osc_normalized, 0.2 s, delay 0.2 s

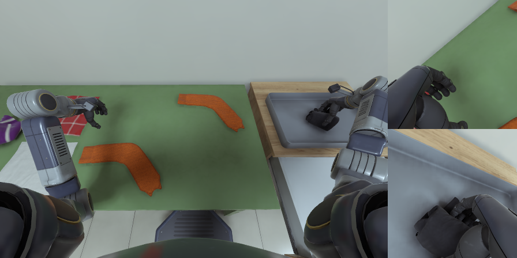R 538 -605 858, -21 9 -97, 90 -37 -23, 73, tips 15 3 124, 21 91 125, 4 91 125, -12 91 122, -27 89 109. L 474 373 933, 0 0 -100, -100 0 0, 53, tips 15 -13 125, 21 -81 126, 4 -81 125, -13 -81 122, -27 -83 109. Base. Head 0 56. Camera 104 -1 1411, 56 0 -83, 0 -100 0

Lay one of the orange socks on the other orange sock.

[-0.001, -0.005, 0.106, -0.026, -0.063, 0.001, -0.52, 0.000, 0.000, 0.000, 0.000, 0.000, 0.000, 0.000, 0.000, 0.000, 0.000, 0.000, 0.000, 0.000, 0.000, 0.000, 0.000, 0.000, 0.000, 0.000, 0.000, 0.000, -0.10, 0.000, 0.000, 0.000, 0.000, 0.000, 0.000, 0.000, 0.000, 0.000, 0.000, 0.000, 0.000, 0.000, 0.000, 0.000, 0.000, 0.000, 0.000, 0.000, 0.000]
